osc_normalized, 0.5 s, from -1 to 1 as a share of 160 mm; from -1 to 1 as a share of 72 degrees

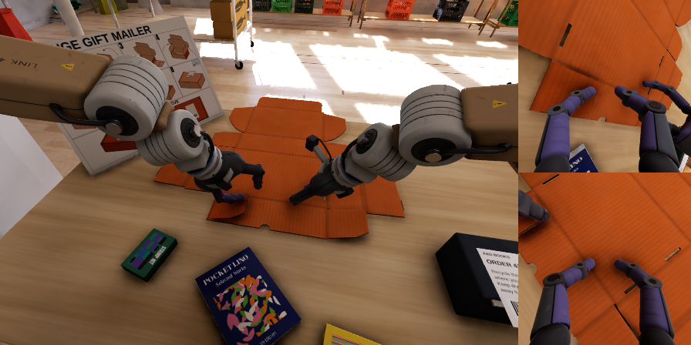R 498 -25 19, 36 41 -84, 76 -66 0, 29, tips 0 -23 146, 0 23 147. L 463 92 44, 41 -35 -84, 39 -77 51, 28, tips 0 23 146, 0 -22 146. Base. Head 9 44. Camera 111 13 446, 71 11 -69, 15 -99 0

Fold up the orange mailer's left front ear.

[0.000, -0.002, 0.000, 0.000, 0.000, 0.000, 0.42, 0.000, 0.000, 0.000, 0.000, 0.000, 0.000, 0.007, 0.185, 0.330, 0.000, 0.000, 0.000, 0.55, 0.000, 0.000, 0.000, 0.000, -0.008, 0.004, 0.000, 0.000, 0.000, 0.000, 0.000]
